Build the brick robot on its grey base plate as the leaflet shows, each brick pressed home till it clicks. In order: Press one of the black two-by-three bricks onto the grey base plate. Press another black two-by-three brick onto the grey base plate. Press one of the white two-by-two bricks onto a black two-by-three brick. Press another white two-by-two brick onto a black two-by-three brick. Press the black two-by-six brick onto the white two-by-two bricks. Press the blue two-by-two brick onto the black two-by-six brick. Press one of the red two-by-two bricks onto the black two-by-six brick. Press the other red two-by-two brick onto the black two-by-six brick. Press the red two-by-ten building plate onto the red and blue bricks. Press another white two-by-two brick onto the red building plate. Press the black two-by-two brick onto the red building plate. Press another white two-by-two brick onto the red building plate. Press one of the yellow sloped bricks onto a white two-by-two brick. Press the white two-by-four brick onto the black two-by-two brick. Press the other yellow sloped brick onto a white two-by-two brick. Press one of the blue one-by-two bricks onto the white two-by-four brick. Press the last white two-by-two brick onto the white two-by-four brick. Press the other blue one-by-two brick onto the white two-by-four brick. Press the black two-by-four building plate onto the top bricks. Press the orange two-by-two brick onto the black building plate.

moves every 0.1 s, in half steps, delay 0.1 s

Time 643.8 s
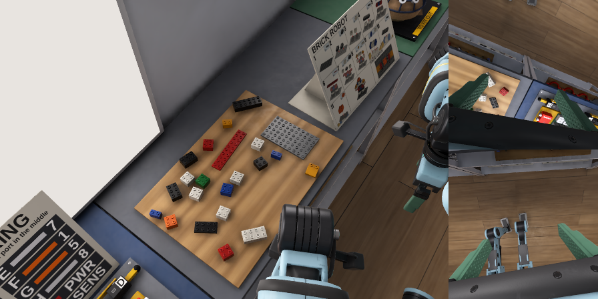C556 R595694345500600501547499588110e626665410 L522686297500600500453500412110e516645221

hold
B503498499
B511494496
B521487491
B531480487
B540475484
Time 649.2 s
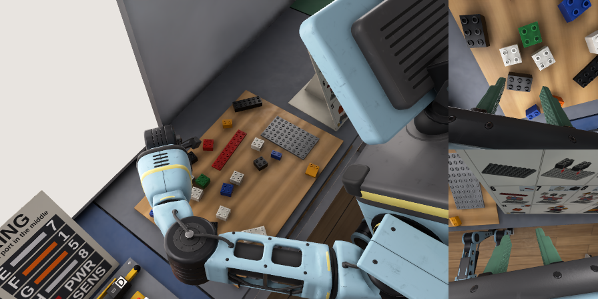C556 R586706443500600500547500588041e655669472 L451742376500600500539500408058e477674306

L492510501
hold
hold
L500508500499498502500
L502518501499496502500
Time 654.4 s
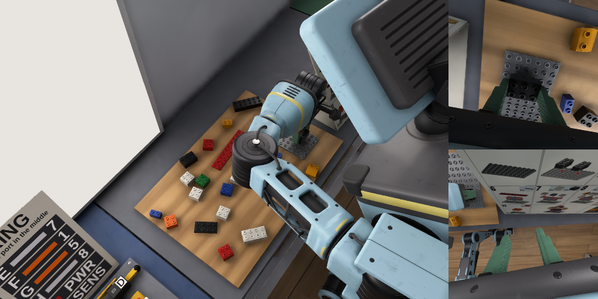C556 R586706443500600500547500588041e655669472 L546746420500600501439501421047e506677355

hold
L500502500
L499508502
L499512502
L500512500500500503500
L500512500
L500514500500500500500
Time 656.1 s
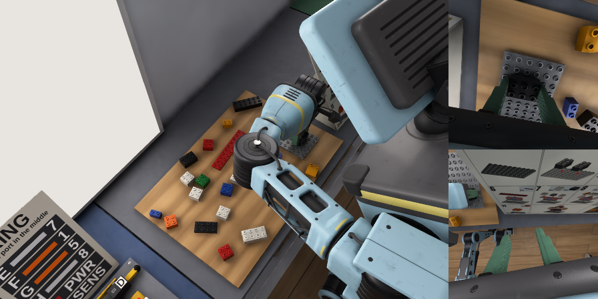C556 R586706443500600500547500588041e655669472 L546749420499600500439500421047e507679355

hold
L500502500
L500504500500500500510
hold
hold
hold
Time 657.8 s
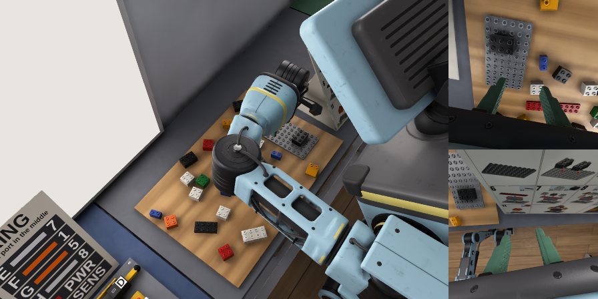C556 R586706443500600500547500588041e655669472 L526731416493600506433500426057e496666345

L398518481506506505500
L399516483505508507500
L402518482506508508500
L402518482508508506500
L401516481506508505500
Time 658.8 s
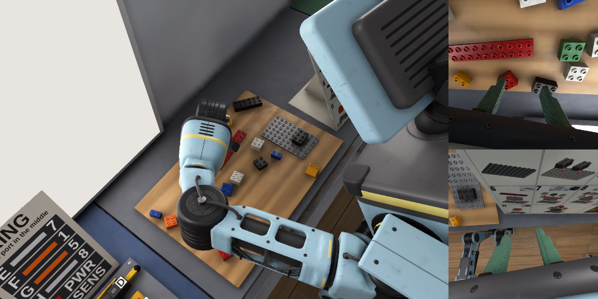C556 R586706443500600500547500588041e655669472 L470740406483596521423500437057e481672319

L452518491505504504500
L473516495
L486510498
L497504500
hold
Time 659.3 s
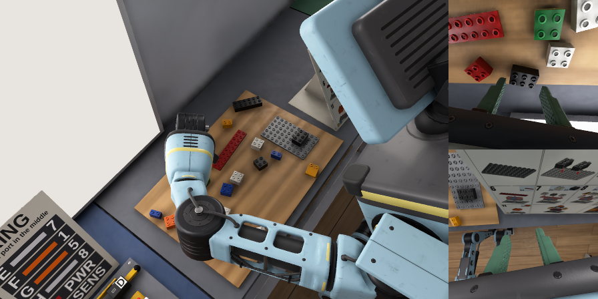C556 R586706443500600500547500588041e655669472 L458744404482595524421500439057e480675316

hold
L502508501
L502518501
L503524500
L500524500502500501500
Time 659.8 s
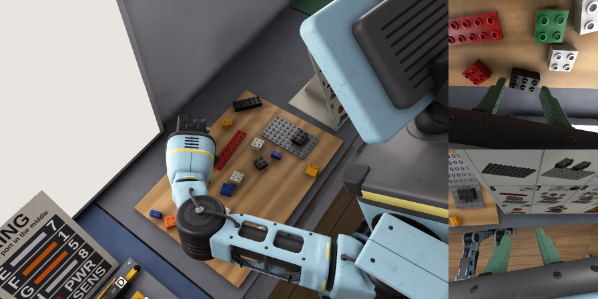C556 R586706443500600500547500588041e655669472 L459747404482595524421500439057e480676317

L500520500
L500514500
hold
hold
hold
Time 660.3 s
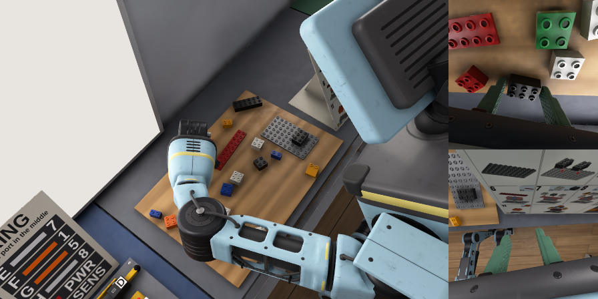C556 R586706443500600500547500588041e655669472 L459750404481595525421500439057e480678317

L500500500500500500460
L500500500500500500460
L500500500500500500460
L500500500500500500490
L500500500500500500490
L500500500500500500490
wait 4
L502486501
L506470502
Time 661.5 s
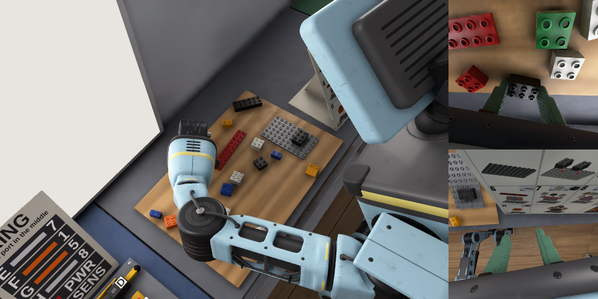C556 R586706443500600500547500588041e655669472 L459750404481595525421500439047e480678317

L520454507500498500500
L539448512500494500500
L567458523500492500500e504470520
L589476531498492499500e513476537
L598492533498492499500
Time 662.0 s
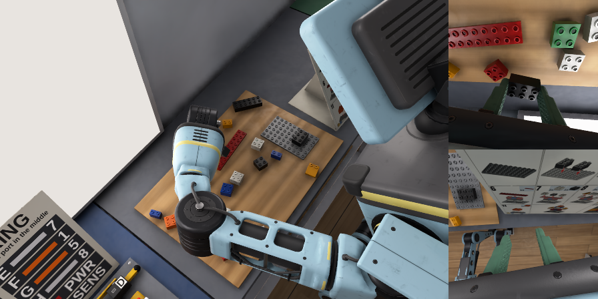C556 R586706443500600500547500588041e655669472 L470739408480595524423500436047e481671321

L599500534500490500500
L602510531500490500500
L601508533500492500500
L598508533500492500500
L598506533500492500500
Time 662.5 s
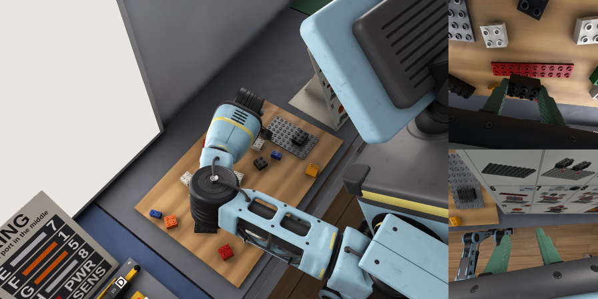C556 R586706443500600500547500588041e655668472 L495739417478595522429500430047e487671332

L602508534500492500500
L601508533500490500500
L592510531500492500500
L582512527500494500500
L563512522500494500500
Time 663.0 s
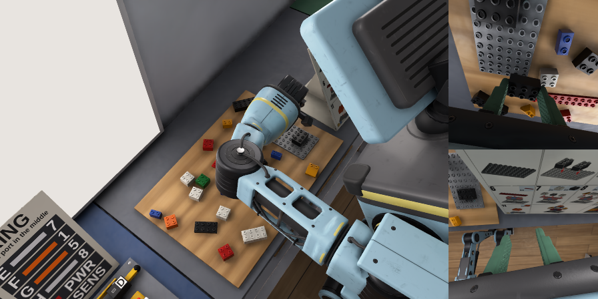C556 R586706443500600500547500588041e655668472 L522742426476595520435500424047e499673349

L542510515
L523512507501498498500
L513512503
L506506502500498500500
hold
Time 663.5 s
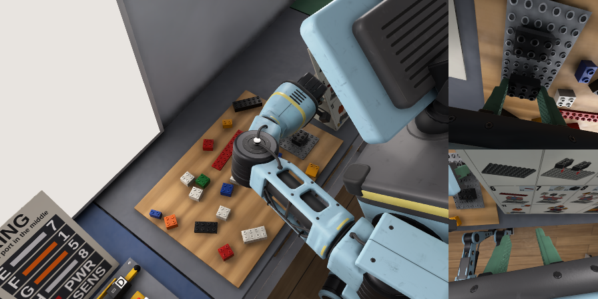C556 R586706443500600500547500588041e655668472 L533745430476595519438500422047e507676355

hold
hold
L500508500
L500514500
L500514500
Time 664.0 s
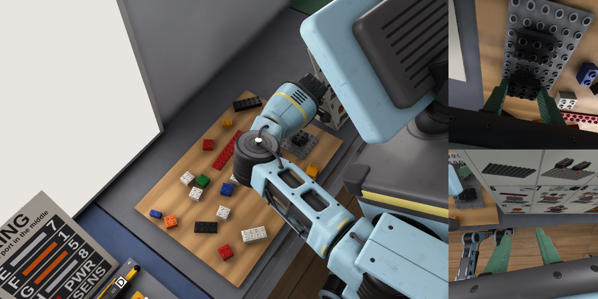C556 R586706443500600500547500588041e655668471 L533747430476595519438500421047e507677355

L500510500
L500514500
L500518500
L499524502
L499530502500500500500
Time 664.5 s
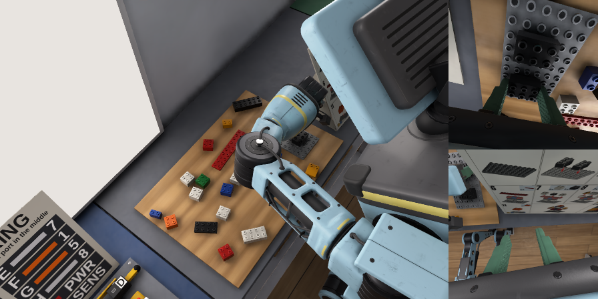C556 R586706443500600500547500588041e655668471 L533749430475595519439500421047e508678356

L497526500
L497524500
L500510500
L500498500
L501494498
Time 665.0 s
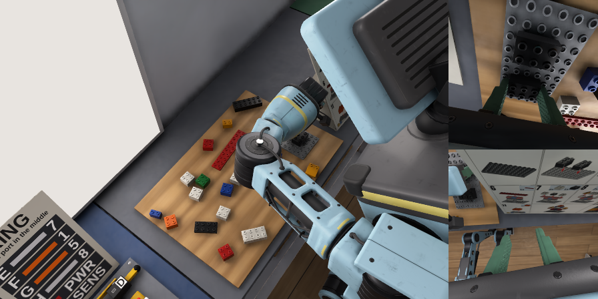C556 R586706443500600500547500588041e656669471 L533749430475595520439500421047e508678356

hold
hold
hold
L499502502
L500504500500500500510
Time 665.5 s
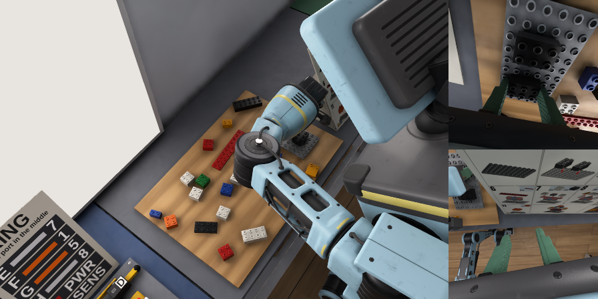C556 R586706443500600500547500588041e655668472 L533749430475595519439500421047e508678355

hold
hold
hold
L499498502
L499486502
L500472500
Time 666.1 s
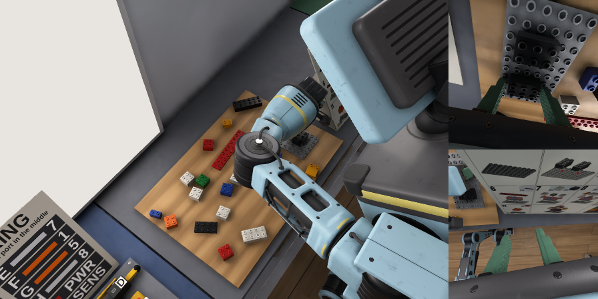C556 R586706443500600500547500588041e655668471 L533748430475595519439500421057e508677356

L500460497498492499500
L498448496497480497485
L494440495498472496500
L488438490497468495500
L477442481497466495500
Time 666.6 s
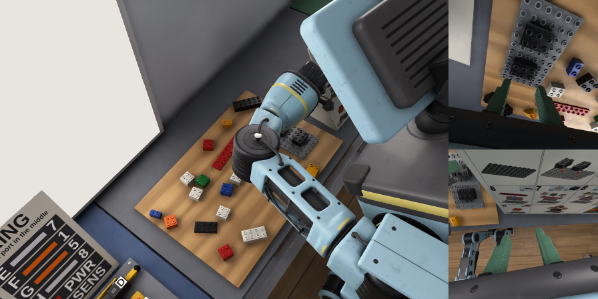C556 R586706443500600500547500588041e655668471 L532735428475596514452500412042e507672356

L466450472497466495500
L457464464497464495500
R498498499 L451482459497464495500
R496486499 L447498457500466494500
R488476495 L447506457500466494500
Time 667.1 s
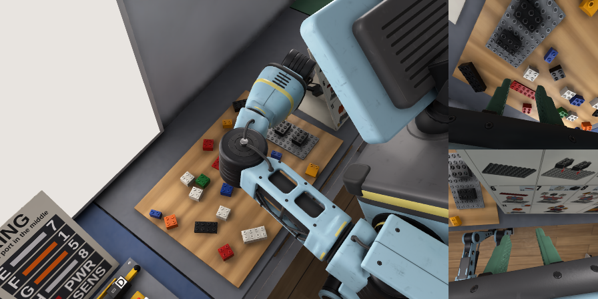C556 R585705443500600500547500588041e655668472 L520725418478597503487500401042e498667347

R463486485502500504500 L448512456498466493500
R436502477503500505500 L448516456500466494500
R417520471503500505500 L447518457500466494500
R408532466504500508500 L447518457500466494500
R406538465505500510500e406514499 L450516457501466493500
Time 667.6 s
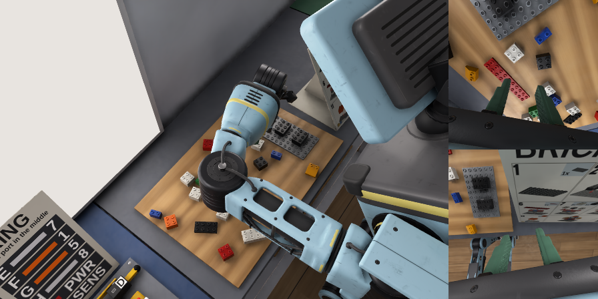C556 R568707436495600503547500588041e635670474 L506729406484599497520500402042e489670336

R406540465507500511500 L450516457502466494500e472506455
R406542465507500511500 L448516459501466496500
R405542467505500510500 L448516459502466494500
R405544467504500511500 L448518459502464494500
R405542467505500512500 L448516459504466495500
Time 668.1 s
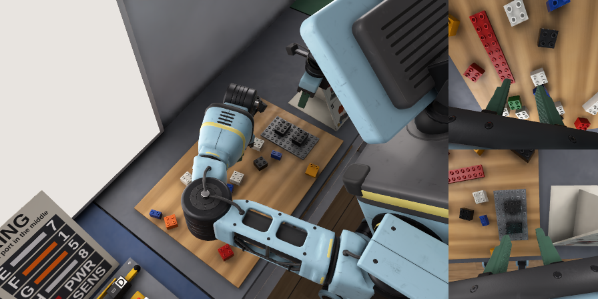C556 R542718427486599507548500588041e609676469 L491734394491599494551500414042e482673322

R409544468507500511500 L450516460504466495500
R409548468507500511500e428520465 L448516459504466495500
R415560470507500511500 L447518460503466497500
R425568473505500510500 L447518460503466497500
R446570483505500510500 L447518460504466495500
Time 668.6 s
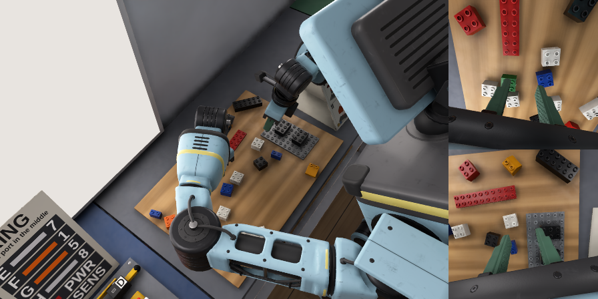C556 R520731418479597512548499588041e593682461 L479738384496600496574500433042e478675311

R468566491505500510500 L451520461505466497500
R484554497502500507500 L458520467504470498500
R493536499500500506500 L465518473504476498500
R497520500 L476518482503482500500
L486516488503488500500
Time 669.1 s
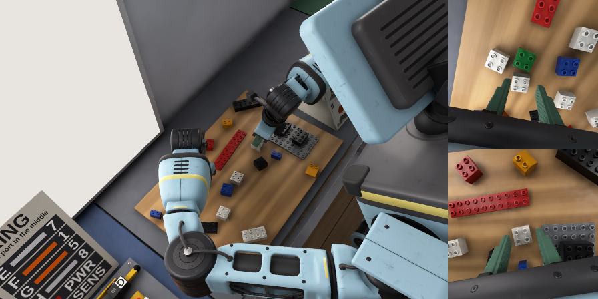C556 R513746416473595515548500588041e589691456 L466744375500600500590500457042e477679299

L495508496500494500500
R502500501 L498502499
L500500500500500500500
hold
L500502500
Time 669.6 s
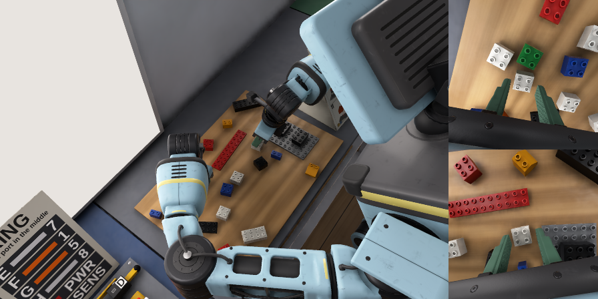C556 R513746416473595515548500588041e589691456 L466745374500600500592500460042e477680299

R500502497 L500508500
R500506494 L500516500
R500512494e495498496 L500522500
R500516497 L500524500
R500518500 L500520500
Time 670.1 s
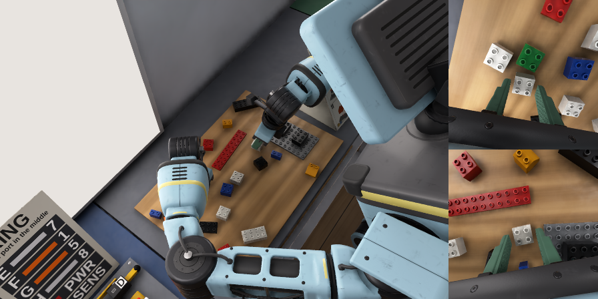C556 R513747415473595515548500588041e589691456 L465748374500600500592500460042e477681299

R500520500 L500514500
R500514500 L500506500
R500510500
hold
hold
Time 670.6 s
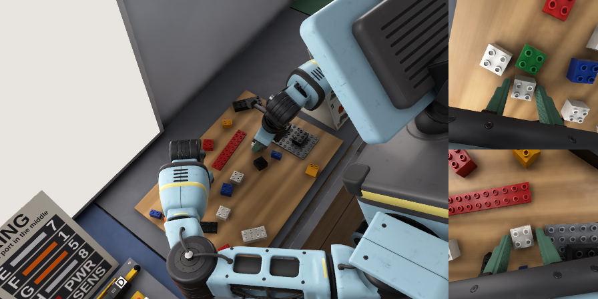C556 R513751415473595515548500588041e589693455 L465751374500600500591500460042e477682299

hold
R500500500501500498460 L500500500500500500460
L500500500500500500460
L500500500500500500465
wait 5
R500488500
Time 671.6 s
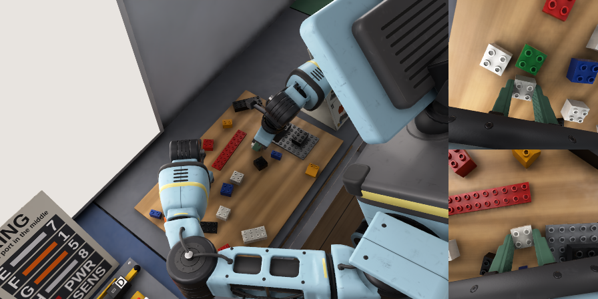C556 R513751415473595515548499588030e589693455 L466751374500600500591500460031e477682299

R502476501
R510462506500502500500
R521454512500506500500
R540460524500510500500
R558470534500514500500e547482535
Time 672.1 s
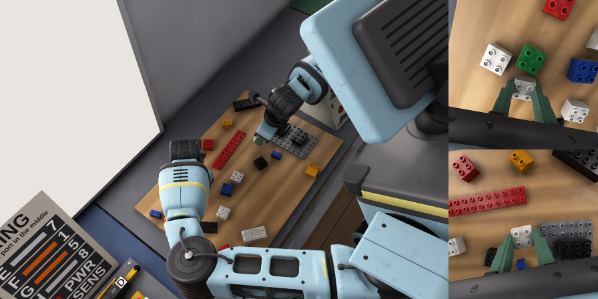C556 R517742417473595516550500586030e592689459 L465751374500600500591500460031e477682299

R563482537500514500500e554484535
R558494534498514499500
R546502526498510499500
R530508517501506498500
R515510510501504498500
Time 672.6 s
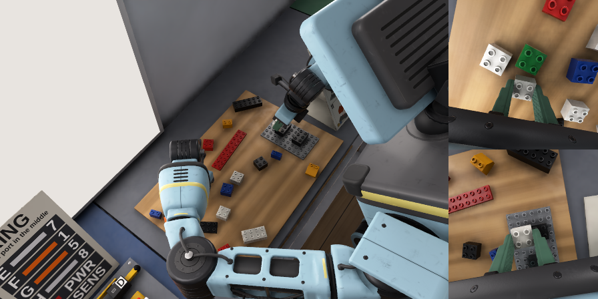C556 R531740426475595518560500580030e605687466 L466751374500600500591500460031e477683299

R509510505500504500500
hold
hold
hold
R497506500
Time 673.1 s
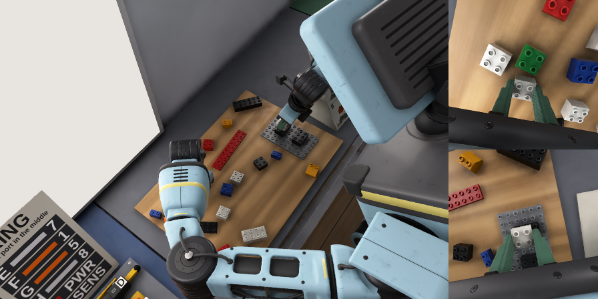C556 R533741427476595519562500579030e606688466 L465751374500600500591500460031e477683299

R497510500
R499510502
R500510500
R500510500
R500508500
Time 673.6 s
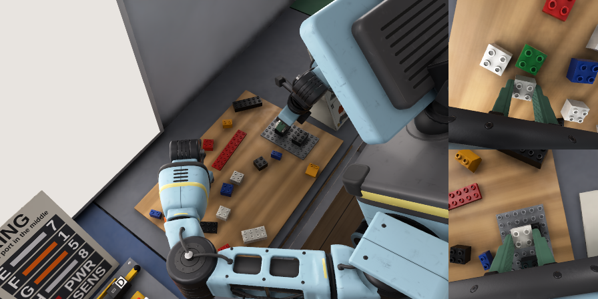C556 R533744427476595519562500579030e606690465 L466751374500600500591500460031e477683299

R499510502
R499516502
R499520502
R499520502
R499520502
hold
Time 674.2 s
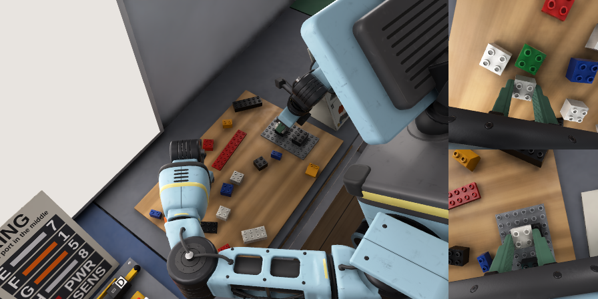C556 R533745427475595520562500579030e606690465 L466751374500600500591500460031e477683299

R499508502
R500498500
R500496500
L500500500
hold
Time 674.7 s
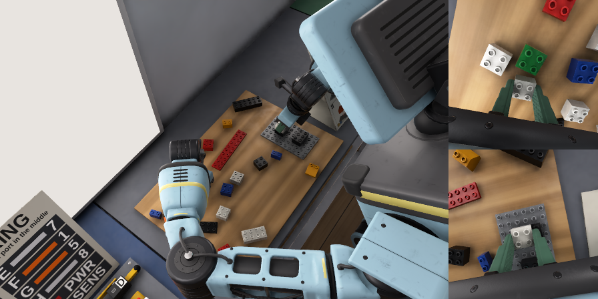C556 R533745427476595519562500579030e606690465 L465751374500600500591500460031e477683299

hold
R500500500
R500502500500500500510
hold
R500502500
hold
R500498500 L500498500
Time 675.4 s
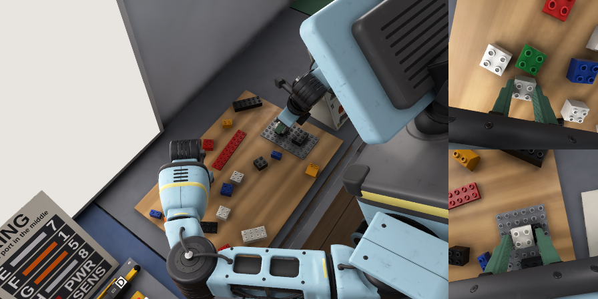C556 R533745427476595519562500579040e606690465 L466751374500600500591500460031e477683299

R500486500e497486503 L500486500
R500468500 L500468500
R501446498500496497500 L502446501500502500500e495468496
R501428498497490495500 L506428505500504500500
R501408498495484493500 L521416512500506500500
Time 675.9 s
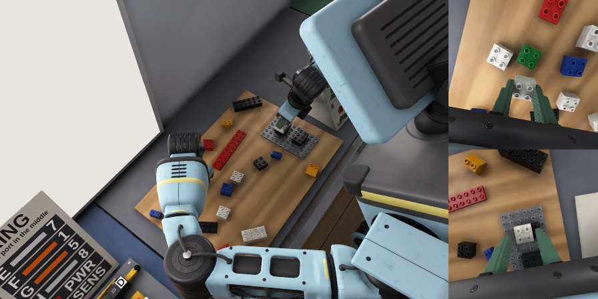C556 R533736427477595518560499580040e605686466 L466742374500600500591500459031e476679298

R500400503494482492500 L540418521498506499500
R498396514494482492500e499442507 L562438535498506499500
R497404531495482490500e506444508 L582468546500508500500
R495422559495480490500 L589492550500508500500
R491442582495480490500 L592508552500506500500
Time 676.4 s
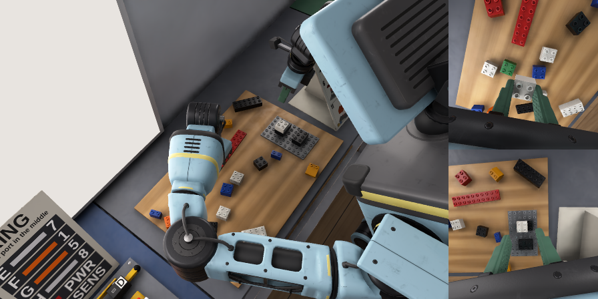C556 R532709432482598510545499589040e605672468 L482726383499600500588501453031e477671305

R491468597496482489500 L593518551498506499500
R490486602496482489500 L592520549501508498500
R490498604498480490500 L591520551501508498500e525506566
R490500607498480490500 L593518551500508500500
R490502607498480490500 L592516549500506500500
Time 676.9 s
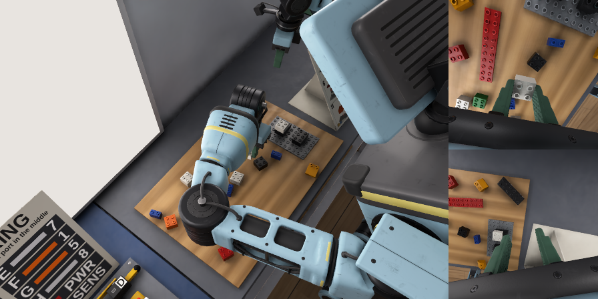C556 R529703459491600503527500596040e609668469 L507731397500600500585500447031e482673322

R490504604499480492500 L592520549501506498500
R489508593499482492500 L589520550501508498500
R491510584501486493500 L589518550502508501500
R494514563502490494500 L586520547502506501500
R496516539502492494500 L577522542500506500500
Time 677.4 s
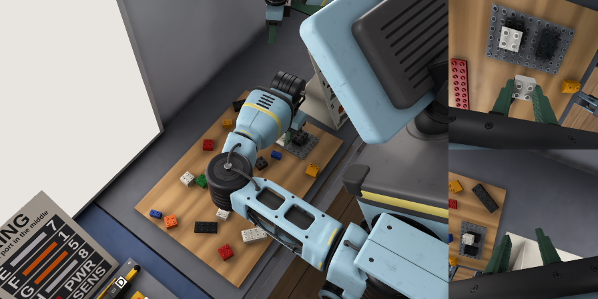C556 R527705486499600499511501599040e600666466 L535737412500600500581500441031e497678346

R496510517 L558518531500506500500
L537514521
R500500500 L522514511503502500500
L512514505
L506508502
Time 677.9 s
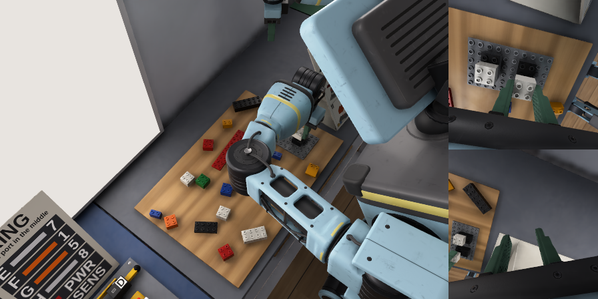C556 R526706489500600500509500600040e598666465 L544741418500600500579500438031e504680352

hold
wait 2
L499502502
L499506502
L499508502
L500508500
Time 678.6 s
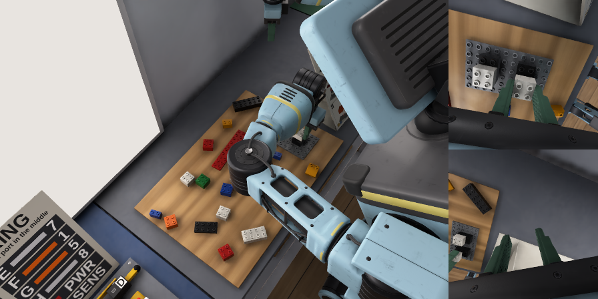C556 R526706489500600500509500600040e598666465 L545742418500600500579500438031e505681353

L500508500
L500510500
L500512500
L500516500
L498522499
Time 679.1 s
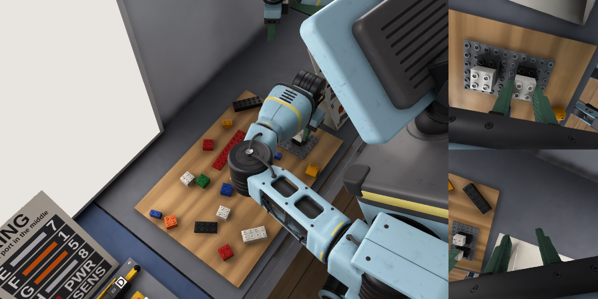C556 R526706489500600500509500600040e598666465 L545744418500600500579500438031e505682353

L498528499
hold
hold
L498516499498500499500
L498506499
